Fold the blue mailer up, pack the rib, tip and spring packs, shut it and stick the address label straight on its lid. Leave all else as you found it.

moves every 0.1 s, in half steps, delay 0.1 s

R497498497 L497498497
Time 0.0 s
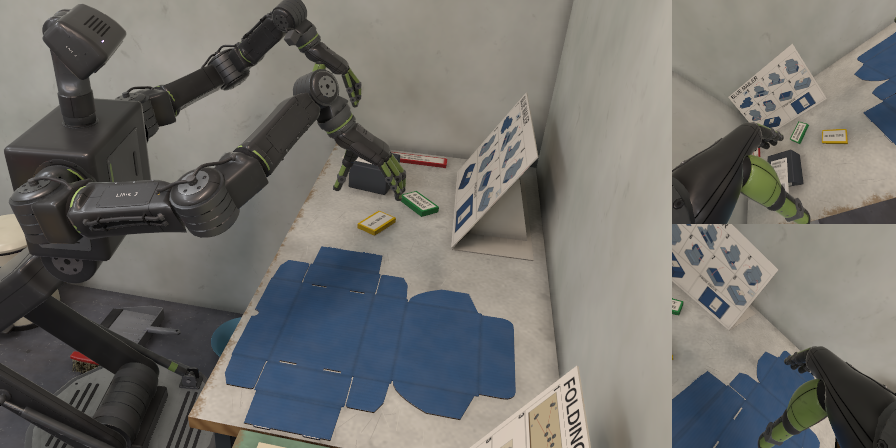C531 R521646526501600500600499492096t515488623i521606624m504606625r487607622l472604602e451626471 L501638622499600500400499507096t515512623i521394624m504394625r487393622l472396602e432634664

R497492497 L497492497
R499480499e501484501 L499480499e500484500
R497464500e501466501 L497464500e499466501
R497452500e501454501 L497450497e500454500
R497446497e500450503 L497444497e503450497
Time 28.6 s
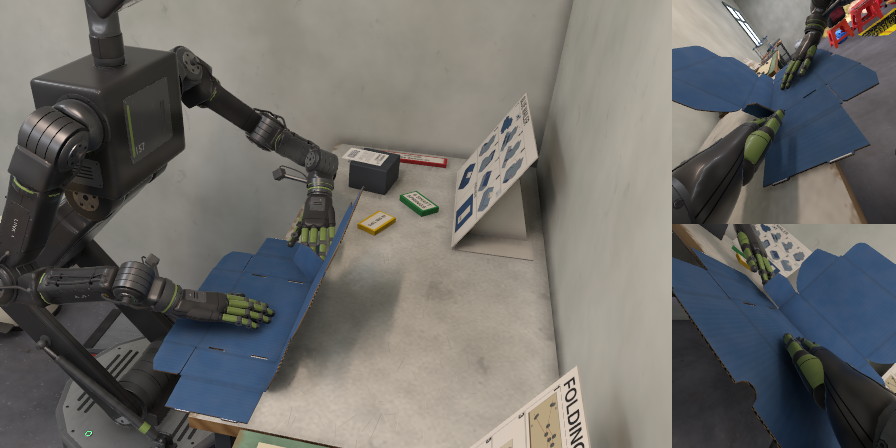C531 R449721500527596505594472519030t556604575i527644597m504654601r482645598l460623585e343696509 L489712563500598480503520598028t555396574i525359601m505346602r483355597l460379588e457676659

Ri500491509 L432494470499482501500t501500500i502500498
Ri500490509m501485515 L442498453499476501500
Ri500492507 L454498439500470500500i499501500
Ri500493506 L468496429500468500500i500496495
Rr501498502 L484498428500470500500
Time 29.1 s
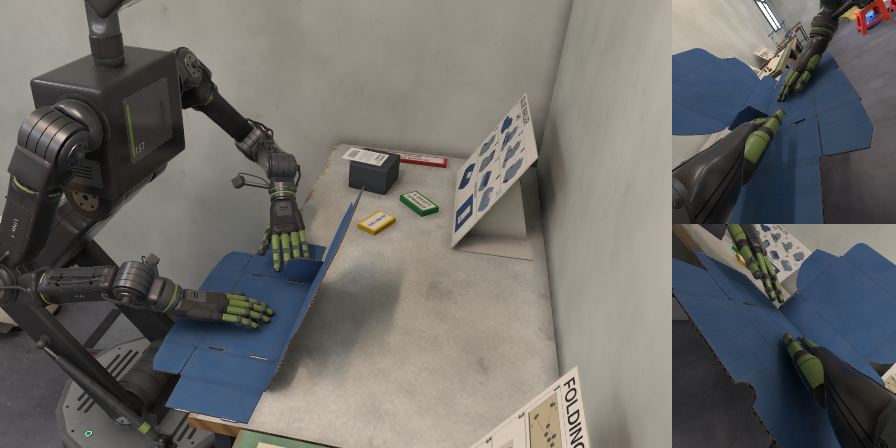C531 R449721500527596505594472519030t556604575i527643597m504654602r482644598l460623585e344696509 L474711552504598480482521596027t557396574i527361603m504347602r483355597l460379588e449683657

Ri500493507 L495498453500482500500
Ri500492508 L501500483t499500500
Rr500498502
Li500501500m500500499
Li500497496
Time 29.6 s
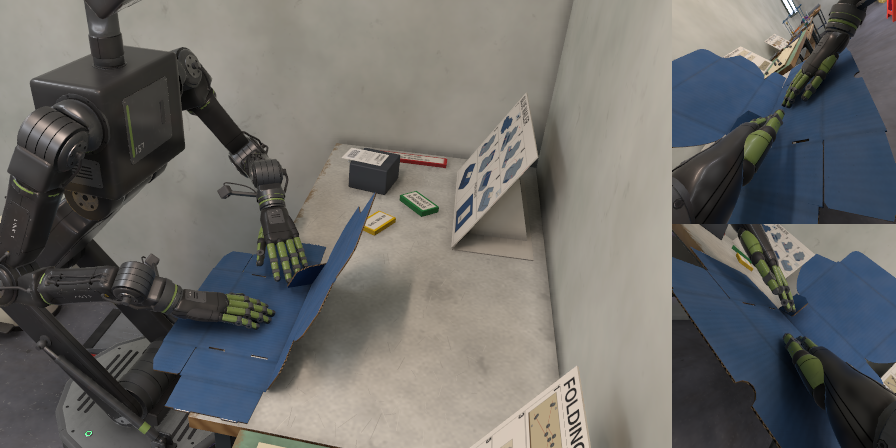C531 R449721500527596505594473519030t556604575i527643597m505654601r483645597l460623585e344696509 L472711544506598480472521594028t555396574i527359600m505347602r483355597l460379588e446690646

Ri499492509r500498503 Li500497496
Lm500501501
Ri499493508
Rm500484515r500498502
Rr500499501 Lm500501501
Ri500493507 Lm500501502
Rr500498502
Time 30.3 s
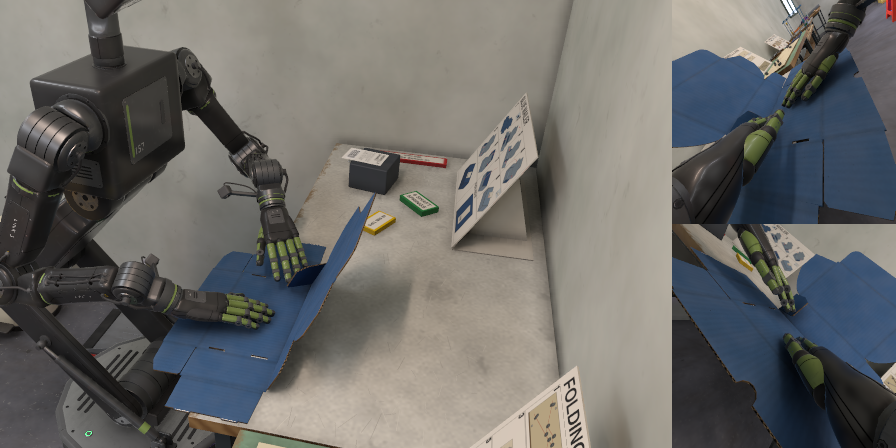C531 R449721500527596505594472519030t556604575i527643597m504654601r482645598l460623585e343696509 L472711544507598480472521594028t555396574i526360601m505347602r483355597l460379588e446690646

Lm499500501
Rm501483515 Lm499499499
L503502497
L503504495
Rm501483515 L503502495m499499499
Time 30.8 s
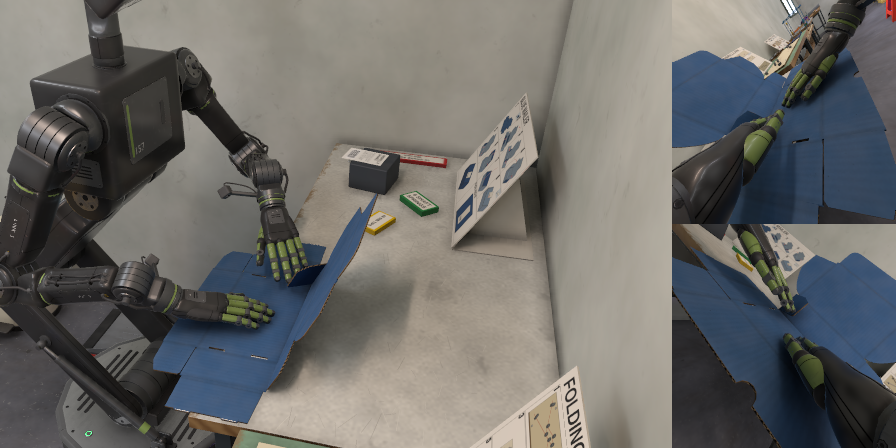C531 R449721500527596505594472519030t556604575i527643597m504654601r482645598l460623585e343696509 L472711544506598480472521594028t555396574i526360601m504347602r483355597l460379588e446690646

Lm500499499
hold
Lm500499499
R493524498 L501500504
R496516498 L497500527501502501500m501500500
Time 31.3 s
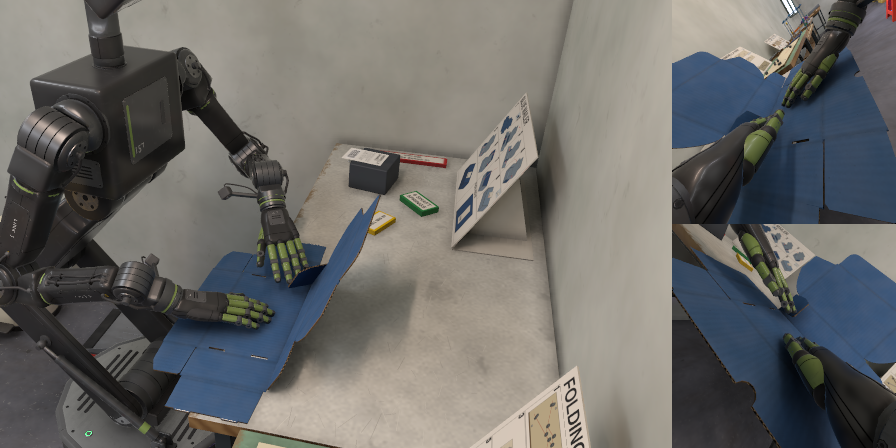C531 R449721500527596505594472519030t556604575i527643597m504654601r482645598l460623585e344696509 L472711544506598480472521594028t555396574i526360601m504346601r483355597l460379587e446690646

R497508497i500494506m501483516r500499501 L493502552500504500500m500501500
R499500499 L488502567497504500500l500500499
R500496497m500484515 L483504574494504500500m500501500
R500492497m500486513r500501499 L479504581493502498500
R500490497i499499501m500486511 L474506585492502497500m500500501l499497496
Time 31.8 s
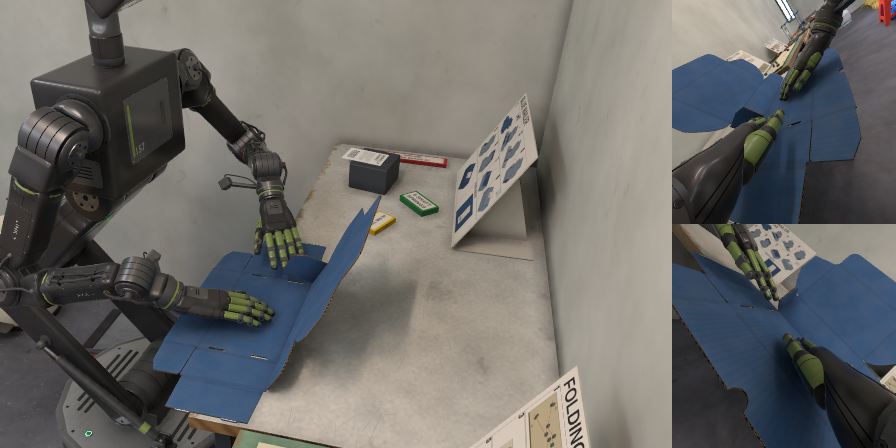C531 R450719500524597505595475520026t556604575i527639601m505650606r482643599l460623585e346697507 L470711557506597478475523594028t555396574i526360601m504347601r483355597l461380589e442685662

R502488496i500503497m499490508r500501499 L471506588490500498500
R503486497i500505495m499493505 L475506579492500500500
R500492497i500505495m499494504 L483504547494500500500
Rm499500500
Rm499503498 Ll500498497
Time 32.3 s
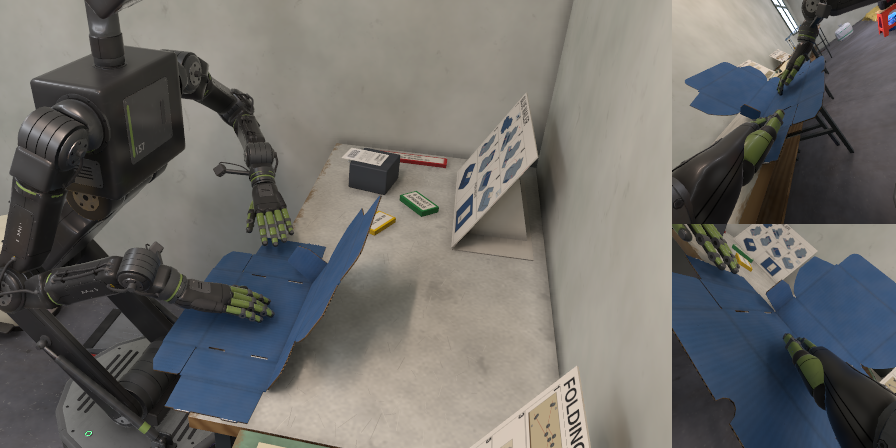C531 R450716499521598505596479520023t556604575i527642598m505641613r482644598l460623585e349698505 L463713577508595470476531592028t555396574i526359601m504346602r483355597l460379588e432669685

Rm499504497 L503500497
Rm499504497
Rm500507493
R503500500m500508492 L500500500
R504500499 L499500501i500501500
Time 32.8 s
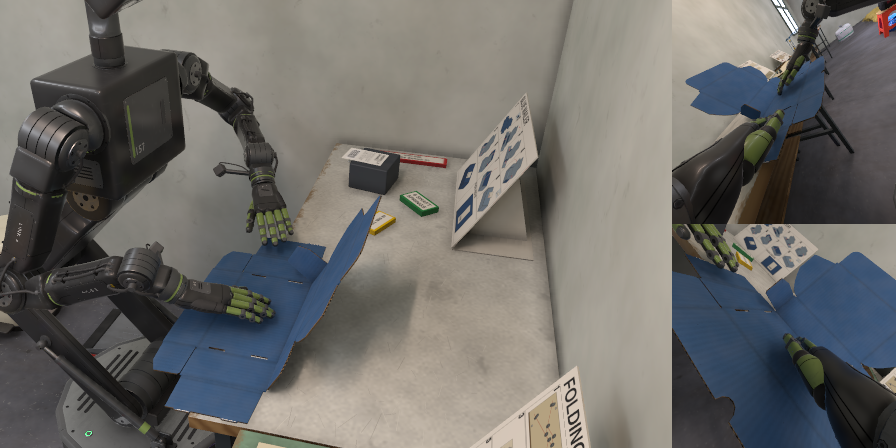C531 R450716499520598505596479520027t556604575i527643597m504647609r482644598l460623585e349698505 L463713577508595470476531592028t555396574i526359601m504346602r483355597l461380588e432669685

Li500497496
hold
hold
L501498499
R500490500e501492507 L501488499e501490499
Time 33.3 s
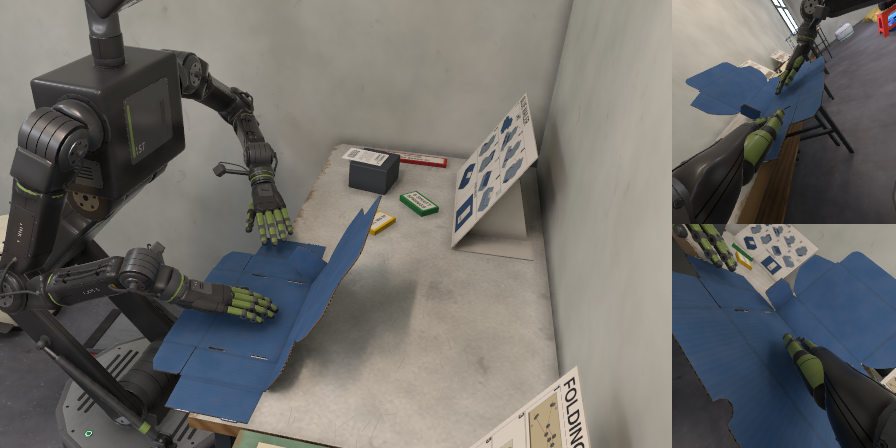C531 R451716499520598505596479520029t556604575i527643597m504653602r482644598l460623585e349698505 L463713577508595470475531592028t555396574i526359601m504346602r483355597l461380588e432668686

R500474500e501474507 L501474499e501474499
R501456499e500460503 L500458500i500501500e500458500
R501448499e501456499 L500448500i501497496e501452501
R501446499e502456496 L501444499e504452502
R500452497e500456497 L501452499e503456500
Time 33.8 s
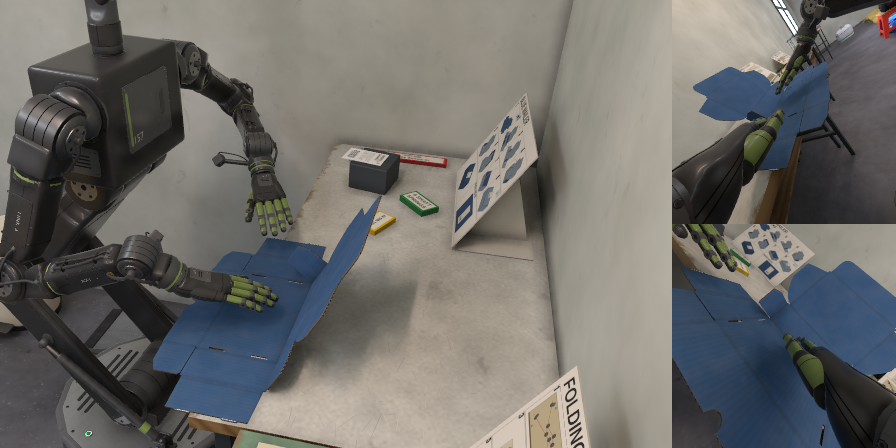C531 R451707499520598505596479520029t556604575i527643597m504653602r482644598l460623585e350691505 L463704577508595470475531592027t555396574i526361603m504347602r483355597l461380588e432661686

R500456500e499456501 L500458500e500458500
R500460500e497456503 L500460500e499458499
R500466500e496456504 L500464500i500501500e499460499
R500480500e494468505 L499478499i500497496e499472499
L499494499i500497496e499492499
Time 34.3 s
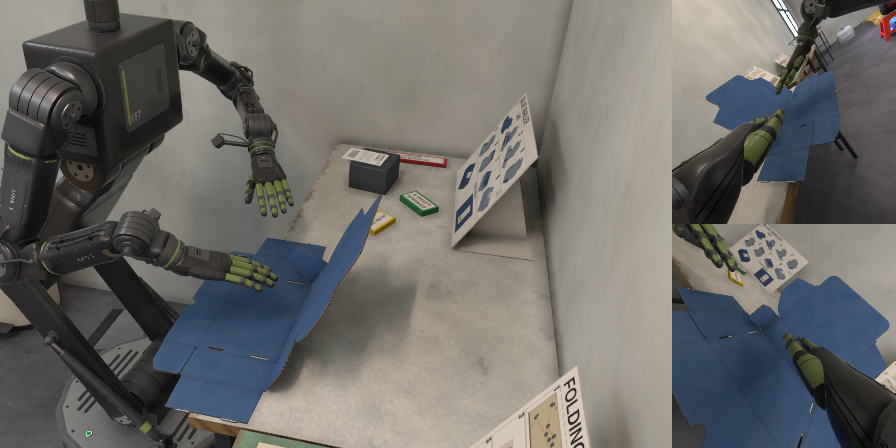C531 R451696499520598505596479520030t556604575i527643597m504653602r482644598l460623585e350679505 L463693577508595470475531592028t555396574i527360601m504347602r483355597l461379588e432649686

R499500499
hold
hold
hold
Rt504498501i500498502
Rt520479513i498490511m500493507r501498503
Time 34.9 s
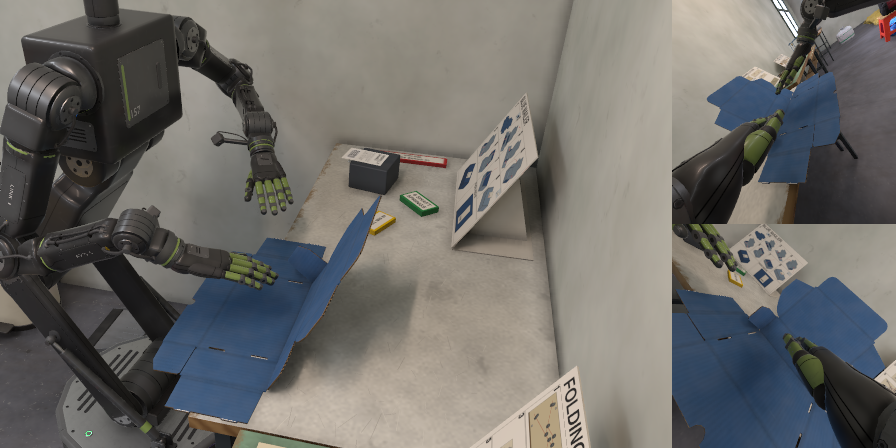C531 R451695499520598505596479520030t556604575i527643597m504653602r482645598l460623585e350678505 L463692577508595470475531592028t555396574i526360601m504347602r483355597l461379588e432648686

Rt520449532i496478520m500478517r502488511l502497504
Rt497422545i495470522m500466519r504474519l506490511
Rt452409538i497478514m500464514r504476517l509488513
Rt445434521i498483509m500475507r503477512l509488511
Rt456463504m500487503r501485506
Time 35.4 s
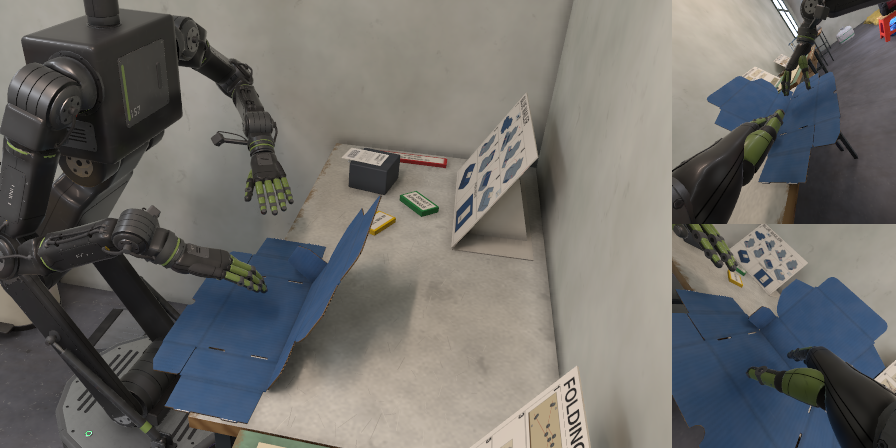C531 R451695499520598505596479520073t561529621i522615620m504619623r486622615l466615594e350678505 L463692577508595470475531592028t555396574i526360601m504347602r483355597l461379588e432648686

Rt481482497l503494504
Rt491491497r500496501
Rl501497502
L493504495499502501500
L474514486494506503500
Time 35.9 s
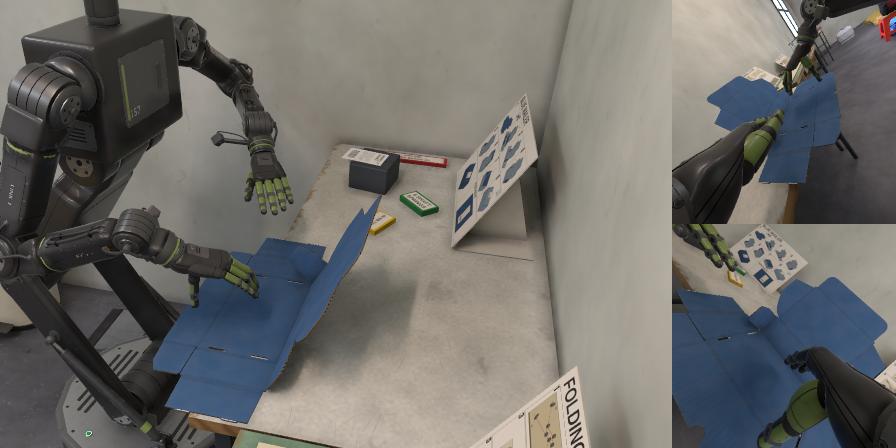C531 R451695499520598505596479520096t515488623i521606624m504607625r487607621l472605602e350678505 L463692577508595470475531592028t555396574i526360601m504347602r483355597l461379588e432648686

L446528476486512505500e476518494
L420542467476514506500e464524492
Rl500501500 L401546462470512505500e454530490
L387546461469506504500e444532489
L387542467470498503500e438530488
